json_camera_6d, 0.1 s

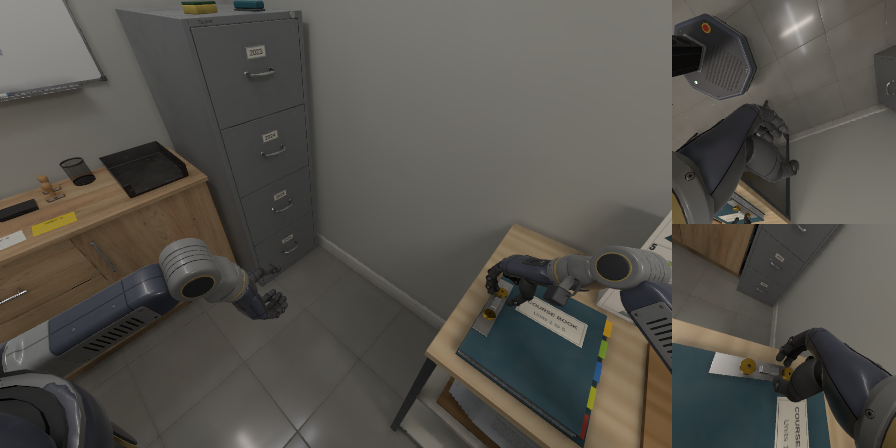R 381 162 619, 1 75 66, -46 -58 67, 24, tips 13 27 124, 24 67 125, 6 66 125, -10 41 63, -21 39 56. L -136 129 599, 49 -18 85, 17 -94 -30, 47, tips 15 -16 124, 21 -78 125, 4 -78 125, -13 -78 122, -28 -80 109. Base. Camera 596, 0 -75 -66
{"right": {"position": [0.381, 0.162, 0.619], "rotation": [-0.887, 0.311, -0.341, -0.461, -0.583, 0.669], "gripper": 0.024, "thumb": [0.013, 0.027, 0.124], "index": [0.024, 0.067, 0.125], "middle": [0.006, 0.066, 0.125], "ring": [-0.010, 0.041, 0.063], "little": [-0.021, 0.039, 0.056]}, "left": {"position": [-0.136, 0.129, 0.599], "rotation": [-0.854, -0.289, 0.432, 0.168, -0.940, -0.296], "gripper": 0.047, "thumb": [0.015, -0.016, 0.124], "index": [0.021, -0.078, 0.125], "middle": [0.004, -0.078, 0.125], "ring": [-0.013, -0.078, 0.122], "little": [-0.028, -0.080, 0.109]}, "base": [0.000, 0.000, 0.000]}

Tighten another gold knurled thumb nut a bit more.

{"right": {"position": [0.365, 0.173, 0.607], "rotation": [-0.656, 0.502, -0.563, -0.754, -0.432, 0.495], "gripper": 0.024, "thumb": [0.014, 0.027, 0.124], "index": [0.023, 0.067, 0.125], "middle": [0.006, 0.066, 0.125], "ring": [-0.010, 0.041, 0.065], "little": [-0.021, 0.039, 0.058]}, "left": {"position": [-0.136, 0.129, 0.599], "rotation": [-0.854, -0.288, 0.433, 0.168, -0.940, -0.296], "gripper": 0.047, "thumb": [0.015, -0.016, 0.124], "index": [0.021, -0.078, 0.125], "middle": [0.004, -0.077, 0.126], "ring": [-0.013, -0.078, 0.122], "little": [-0.028, -0.081, 0.109]}, "base": [0.000, 0.000, 0.000]}
